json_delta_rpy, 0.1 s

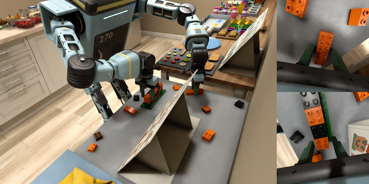R 407 -89 62, 0 0 -100, 99 14 0, 48. L 559 144 24, -1 0 -100, -65 76 1, 48. Base. Camera 905 -692 652, -55 60 -58, 77 64 -8

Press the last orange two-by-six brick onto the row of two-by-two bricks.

{"left": {"position": {"x": -0.1, "y": -0.5, "z": -1.4}, "rotation": {"roll": -0.2, "pitch": -0.1, "yaw": 0.1}, "grip": 0.09}}
